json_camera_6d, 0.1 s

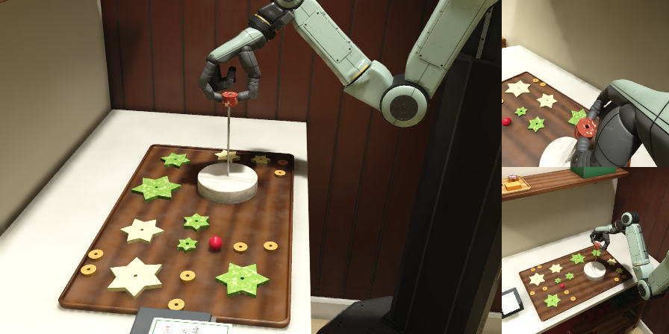R -47 -139 1107, -1 98 20, -100 0 -9, 15, tips 22 32 129, 23 78 130, 8 53 81, -13 50 72. Base. Camera 624, 4 -88 -47
{"arm": {"position": [-0.047, -0.139, 1.107], "rotation": [0.085, 0.196, -0.977, -0.996, 0.004, -0.086], "gripper": 0.015, "thumb": [0.022, 0.032, 0.129], "index": [0.023, 0.078, 0.130], "middle": [0.008, 0.053, 0.081], "ring": [-0.013, 0.050, 0.072]}, "base": [0.000, 0.000, 0.000]}

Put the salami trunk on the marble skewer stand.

{"arm": {"position": [-0.047, -0.124, 1.116], "rotation": [0.085, 0.197, -0.977, -0.996, 0.003, -0.086], "gripper": 0.012, "thumb": [0.022, 0.032, 0.128], "index": [0.023, 0.075, 0.129], "middle": [0.008, 0.053, 0.082], "ring": [-0.013, 0.050, 0.072]}, "base": [0.000, 0.000, 0.000]}
